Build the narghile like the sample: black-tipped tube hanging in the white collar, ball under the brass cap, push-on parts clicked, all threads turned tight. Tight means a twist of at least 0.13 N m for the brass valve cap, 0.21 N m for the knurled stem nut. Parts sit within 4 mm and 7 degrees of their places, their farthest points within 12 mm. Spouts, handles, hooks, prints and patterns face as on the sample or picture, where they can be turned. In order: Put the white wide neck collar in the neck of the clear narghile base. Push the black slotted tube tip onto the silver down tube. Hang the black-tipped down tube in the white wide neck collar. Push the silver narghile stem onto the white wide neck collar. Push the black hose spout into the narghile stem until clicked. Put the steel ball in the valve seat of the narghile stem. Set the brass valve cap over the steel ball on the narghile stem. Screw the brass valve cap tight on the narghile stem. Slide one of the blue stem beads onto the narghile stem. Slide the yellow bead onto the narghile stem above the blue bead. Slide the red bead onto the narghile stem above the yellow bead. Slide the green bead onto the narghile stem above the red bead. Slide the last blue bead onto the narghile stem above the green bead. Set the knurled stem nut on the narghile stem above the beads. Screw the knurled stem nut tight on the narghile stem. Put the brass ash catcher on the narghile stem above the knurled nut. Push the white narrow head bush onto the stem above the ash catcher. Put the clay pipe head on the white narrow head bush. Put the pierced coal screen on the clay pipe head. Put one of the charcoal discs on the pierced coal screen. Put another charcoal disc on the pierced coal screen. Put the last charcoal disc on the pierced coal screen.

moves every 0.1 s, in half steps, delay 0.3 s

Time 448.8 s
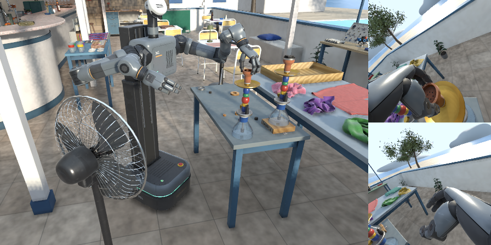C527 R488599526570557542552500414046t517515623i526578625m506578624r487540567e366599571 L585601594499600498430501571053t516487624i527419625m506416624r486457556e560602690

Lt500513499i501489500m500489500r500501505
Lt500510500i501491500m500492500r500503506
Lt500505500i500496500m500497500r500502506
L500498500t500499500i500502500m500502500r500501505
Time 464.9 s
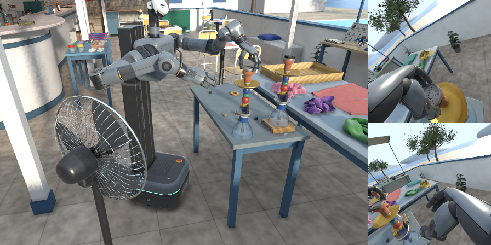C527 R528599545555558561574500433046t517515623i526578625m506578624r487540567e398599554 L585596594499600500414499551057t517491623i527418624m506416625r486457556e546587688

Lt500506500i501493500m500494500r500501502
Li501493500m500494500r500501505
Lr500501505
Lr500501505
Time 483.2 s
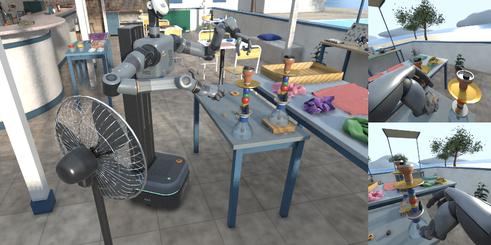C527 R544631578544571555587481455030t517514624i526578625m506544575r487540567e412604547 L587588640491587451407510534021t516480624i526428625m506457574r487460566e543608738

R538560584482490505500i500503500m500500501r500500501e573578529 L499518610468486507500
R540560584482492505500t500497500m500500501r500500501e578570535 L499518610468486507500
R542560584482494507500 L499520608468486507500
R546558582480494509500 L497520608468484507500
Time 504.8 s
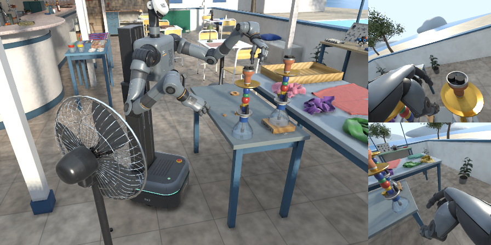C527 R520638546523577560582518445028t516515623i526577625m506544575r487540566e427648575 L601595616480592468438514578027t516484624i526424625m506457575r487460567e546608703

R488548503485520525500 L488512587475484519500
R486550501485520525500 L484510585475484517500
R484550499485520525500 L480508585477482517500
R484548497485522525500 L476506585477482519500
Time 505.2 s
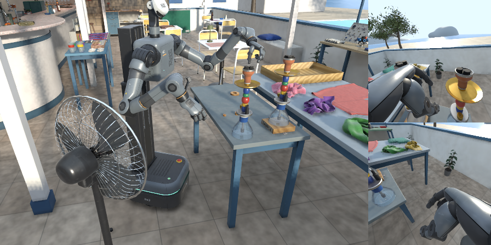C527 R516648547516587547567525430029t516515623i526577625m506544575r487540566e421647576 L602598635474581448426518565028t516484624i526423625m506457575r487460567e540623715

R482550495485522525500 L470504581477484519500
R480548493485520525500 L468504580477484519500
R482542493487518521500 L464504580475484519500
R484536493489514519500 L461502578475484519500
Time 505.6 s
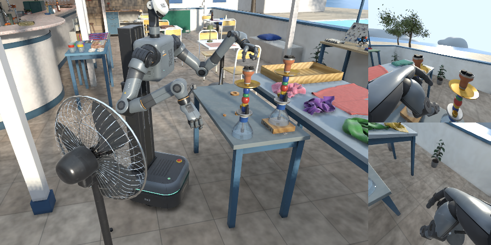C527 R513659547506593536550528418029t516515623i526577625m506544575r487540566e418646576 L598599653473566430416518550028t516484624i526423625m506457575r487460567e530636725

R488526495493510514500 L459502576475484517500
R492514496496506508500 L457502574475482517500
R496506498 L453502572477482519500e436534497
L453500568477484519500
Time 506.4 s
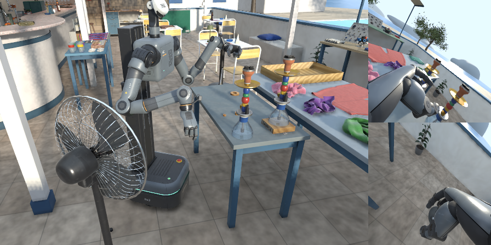C527 R507671544492597525530526408029t516515623i526577625m506544575r487540566e418645575 L581599686483529406402506520028t516484624i526423625m506457575r487460567e502653730

L492502508496498504500
hold
hold
hold
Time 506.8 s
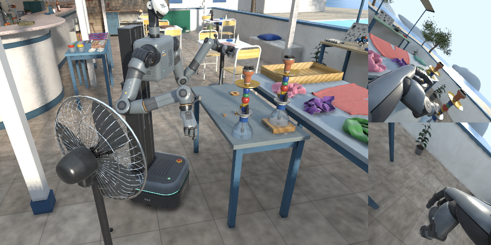C527 R507671544492597525530526408029t516515623i526577625m506544575r487540566e418645575 L575599694488518402401501513028t516484624i526423625m506457575r487460567e492656734

hold
B496500498
B486500490
B471501480
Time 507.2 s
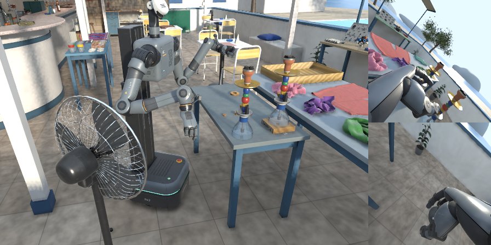C527 R507671544492597525530526408029t516515623i526577625m506544575r487540566e418645575 L575599695488517402401500513028t516484624i526423625m506457575r487460567e492656734

B457501470
R490496500498502498500 L488492501 B448502465
B444502463
R500500502500500500500 B444502463
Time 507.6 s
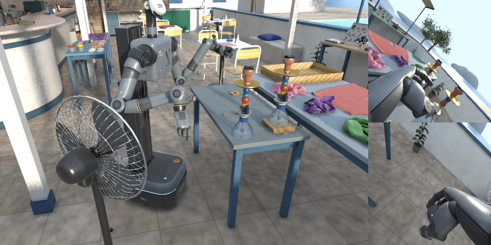C527 R495671544492596525526526407029t516515623i526577625m506544575r487540566e410645577 L569600691483517403401499517028t516484624i526423625m506457575r487460567e488656734

B449502468
R502500500 B459501474
B472501483
R506502500 L506504500 B487500493
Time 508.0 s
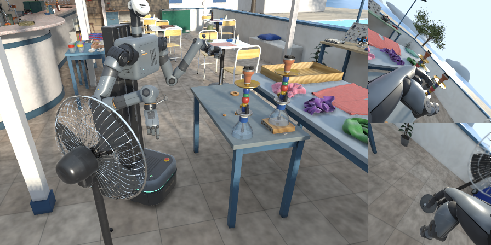C527 R456671548496597525515526405029t516515623i526577625m506544575r487540566e377645590 L546599686473517405404500528028t516484624i526423625m506457575r487460567e472656737

B498500495
B502500489
B501500477
R496500498 B500500465
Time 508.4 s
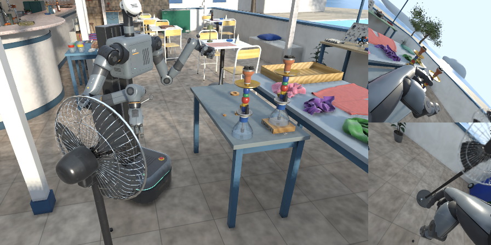C527 R440671551498597525511525404029t516515623i526577625m506544575r487540566e360645598 L536599685469517407405500532028t516484624i526423625m506457575r487460567e464656739

L494496498 B500500455
B500500448
R500500500 B500500441
B500500436
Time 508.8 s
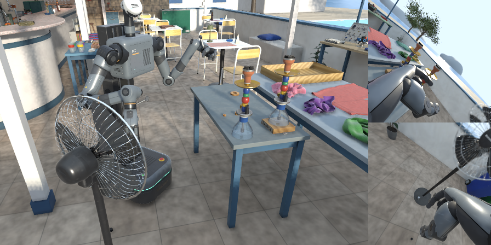C527 R431671548499597526503526403029t516515623i526577625m506544575r487540566e355645600 L537599674462517409408500539028t516484624i526423625m506457575r487460567e467656736

B500500430
R498500500 L498498498 B500500425
L500500498 B500500422
B500500420
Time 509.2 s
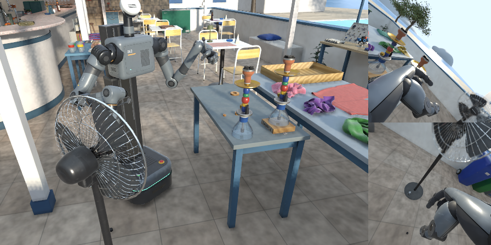C527 R405671545504597525486526404029t516515623i526577625m506544575r487540566e341645610 L533599649446517418417500555028t516484624i526423625m506457575r487460567e475656723

R498500500 B500500420
B500500420
B500500423
B500500427
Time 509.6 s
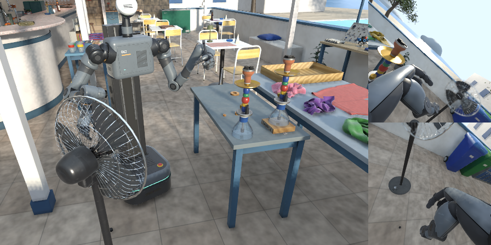C527 R372671548510597524464526411029t516515623i526577625m506544575r487540566e325645626 L520599619428517433432500573028t516484624i526423625m506457575r487460567e481656706

B500500432
B500500437
R502500500 B500500444
B500500453
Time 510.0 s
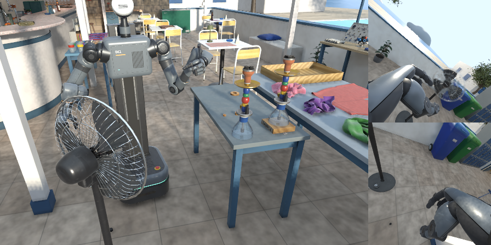C527 R341671559515597521444526421029t516515623i526577625m506544575r487540566e313645646 L502599594414517451451500587028t516484624i526423625m506457575r487460567e483656687

L502500502 B500500462
R502498500 B500500472
B500500481
R502500498 B500500491
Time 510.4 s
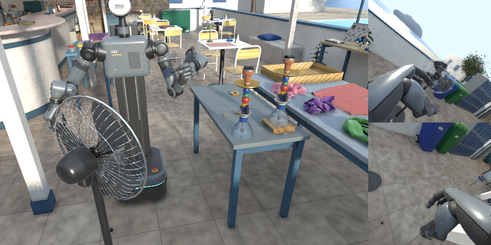C527 R321671570518597518432526431029t516515623i526577625m506544575r487540566e307645662 L485599579408517466465500594028t516484624i526423625m506457575r487460567e482656672

R502500498 L502500502
hold
hold
hold
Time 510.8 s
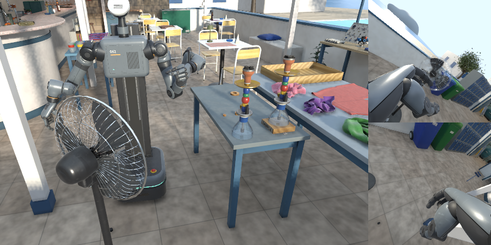C527 R315671574519597517429526435029t516515623i526577625m506544575r487540566e306645668 L480599576406517471470500595028t516484624i526423625m506457575r487460567e481656667

hold
hold
R500504500 L500504500
R500510500e500510500 L500510500e500510500
R500518500e500520500 L500518500e502520498
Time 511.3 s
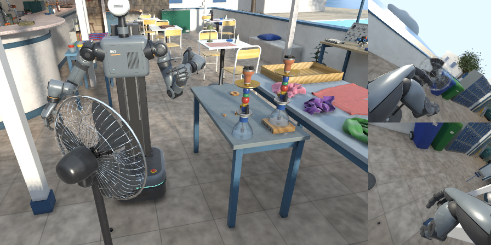C527 R316671574519597517429526435029t516515623i526577625m506544575r487540566e306645668 L480599576406517470470500595028t516484624i526423625m506457575r487460567e481656668

R500524500e500526500 L500524500e502526498
R500528500e500530500 L500528500e502530498
R500534500e500536500 L500534500e500536500
R500540500e500540500 L500540500e500540500
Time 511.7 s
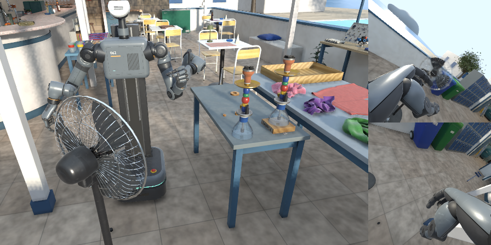C527 R316674574519597517429526435029t516515623i526577625m506544575r487540566e306648668 L480602576406517470470500595028t516484624i526423625m506457575r487460567e481658668

R500546500e500542502 L500546500e498542504
R500552500e502542504 L500552500e494544506
R500548500e502542502 L500548500e494542504
R500542500e500540500 L500542500e500540500
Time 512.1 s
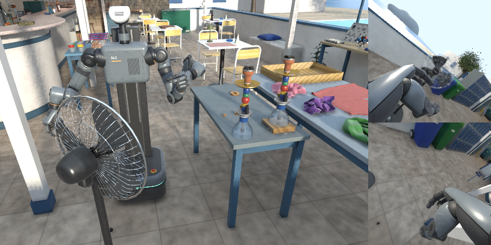C527 R316682574519597517429526435029t516515623i526577625m506544575r487540566e306655668 L480611576406517470470500595028t516484624i526423625m506457575r487460567e481666668

R500538500e500540500 L500538500e502540498
R500538500e500540500 L500538500e502540498
R500538500e500540500 L500538500e500540500
R500540500e500540500 L500540500e500540500
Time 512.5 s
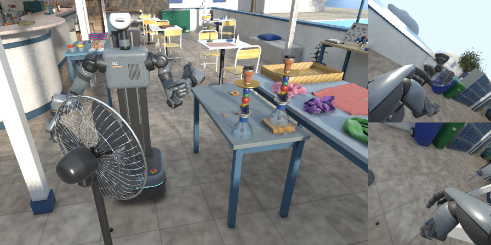C527 R316693574519597517429526435029t516515623i526577625m506544575r487540566e306664668 L480621576406517470470500595028t516484624i526423625m506457575r487460567e480675669

R500538500e500540500 L500538502e500540500
R502540500e500540500 L500540500e500540500
R502540500e500540500 L500540500e500540500
R500538500e500540500 L500538500e502540500
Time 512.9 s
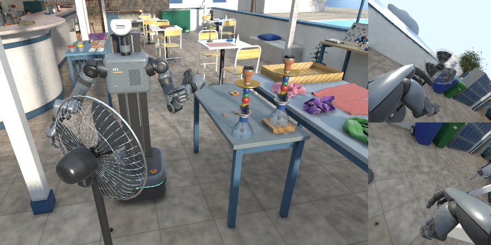C527 R316702574519597517429526435029t516515623i526577625m506544575r487540566e306673668 L480630576406517470470500595028t516484624i526423625m506457575r487460567e480684669

R498536500e500540500 L500538500e502540498
R500540500e500540500 L500540500e500540500
R500542500e500540502 L500542500e498540500
R500540502e500540502 L500540500e500540500
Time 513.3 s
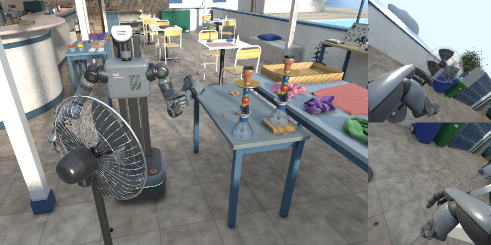C527 R316710574519597517429526435029t516515623i526577625m506544575r487540566e306682668 L480638576406517470470500595028t516484624i526423625m506457575r487460567e480693669

R500538502e500540500 L500538500e502540500
R500538500e500540500 L500538500e502540500
R500538498e500540498 L500538500e500540500
R500540500e500540500 L500538500e500540500
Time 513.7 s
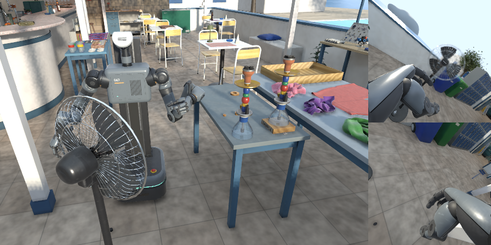C527 R316719574519597517429526435029t516515623i526577625m506544575r487540566e306691668 L480648576406517470470500595028t516484624i526423625m506457575r487460567e480702669

R500542500e500540502 L500542500e498540500
R500542500e500540500 L500542502e498540500
R500538500e500540500 L500540500e500540500
R500536500e498540500 L500536500e502540500
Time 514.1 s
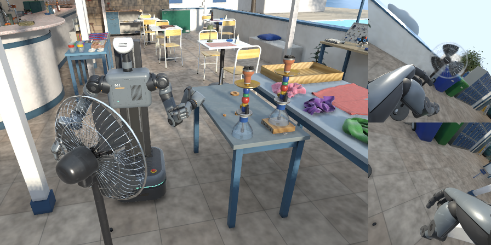C527 R316728574519597517429526435029t516515623i526577625m506544575r487540566e306700668 L480656576406517470470500595028t516484624i526423625m506457575r487460567e481710669

R500540500e500540500 L500540500e502540500
R500540500e500540500 L500540500e500540500
R500540500e500540500 L500540500e500540500
R500540500e500540500 L500540500e500540500
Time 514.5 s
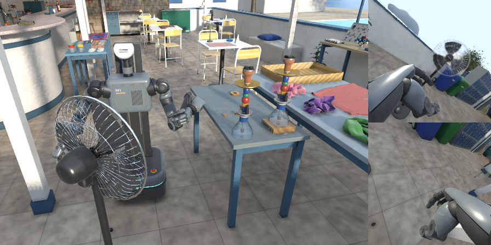C527 R316737574519597517429526435029t516515623i526577625m506544575r487540566e306708668 L480665576406517470470500595028t516484624i526423625m506457575r487460567e480719669

R500542500e500540500 L500542500e500540500
R500540500e500540500 L500540500e500540500
R500538500e500540500 L500538500e500540500
R500536500e500540500 L500536500e502540498
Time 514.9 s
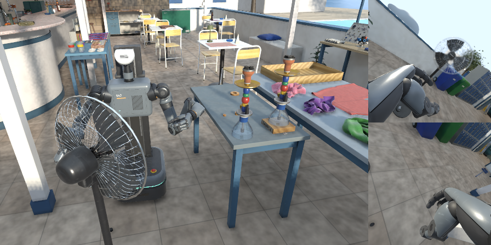C527 R316746574519597517429526435029t516515623i526577625m506544575r487540566e306717668 L480674576406517470470500595028t516484624i526423625m506457575r487460567e480728669

R500540500e500540500 L500540500e500540500
R500540500e500540500 L500540500e500540500
R500540500e500540500 L500540500e500540500
R500540500e500540500 L500540500e500540500
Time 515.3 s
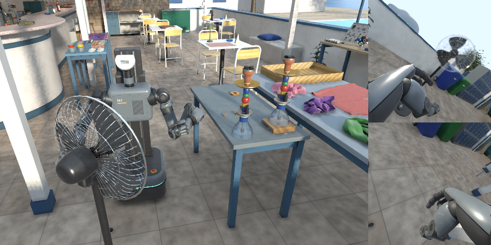C527 R316754574519597517429526435029t516515623i526577625m506544575r487540566e306726668 L480683576406517470470500595028t516484624i526423625m506457575r487460567e481737669

R500538500e500540500 L500538502e500540500
R500536500e500540500 L500536500e502540498
R500532500e498540498 L500532500e504538496
R500526500e498536498 L500526500e506534494
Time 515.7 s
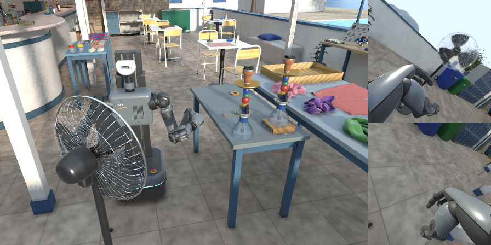C527 R316763574519597517429526435029t516515623i526577625m506544575r487540566e306735668 L480692576406517470470500595028t516484624i526423625m506457575r487460567e480746669

R500520500e498526498 L500520500e504524496
R500512500e500514500 L500514500e500514500
R500506500
hold
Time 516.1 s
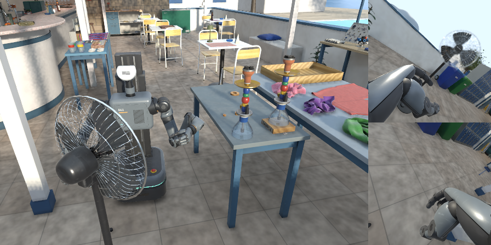C527 R316770574519597517429526435029t516515623i526577625m506544575r487540566e306744668 L480698576406517470470500595028t516484624i526423625m506457575r487460567e481754668

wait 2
R500504500 L500504500
R500514500e500514500 L500514500e500514500
R500530500e500530500 L500528500e502530500
R500544500e500540502 L500542500e500540502
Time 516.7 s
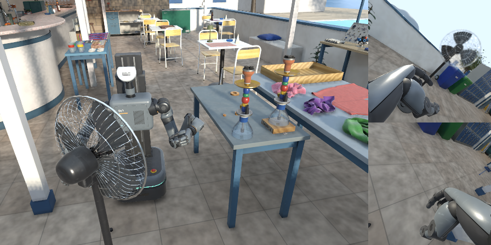C527 R316771574519597517429526435029t516515623i526577625m506544575r487540566e306745668 L480699576406517470470500595028t516484624i526423625m506457575r487460567e481756668

R500550500e500542504 L500552500e494544506
R500548502e500542504 L500548500e496544502
R500542500e500542502 L500542500e500542500
R500540500e500542500 L500540500e500540500
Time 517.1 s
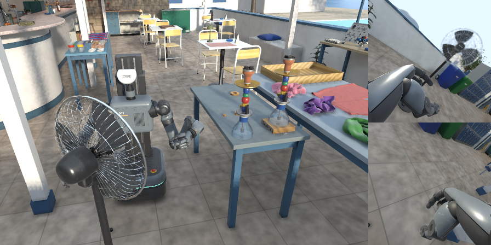C527 R316777574519597517429526435029t516515623i526577625m506544575r487540566e306751668 L480705576406517470470500595028t516484624i526423625m506457575r487460567e481761668

R500536500e500540498 L500536500e502540498
R500522500e498534496 L500522500e506532492
hold
hold
